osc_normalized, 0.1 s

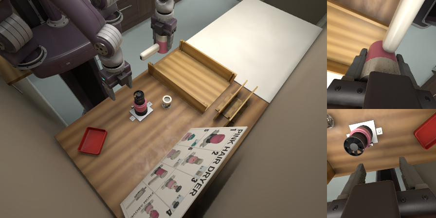R 393 -27 1033, -1 -2 -100, 0 -100 2, 72. L 342 263 1055, 0 -1 -100, -98 -19 0, 58. Base. Camera 752 -204 1551, -31 39 -87, 73 68 5

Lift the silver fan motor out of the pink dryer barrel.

[0.065, 0.079, -0.017, 0.000, 0.000, 0.000, -0.53, -0.016, 0.034, 0.001, 0.000, 0.000, 0.000, -0.03, 0.000, 0.000, 0.000]
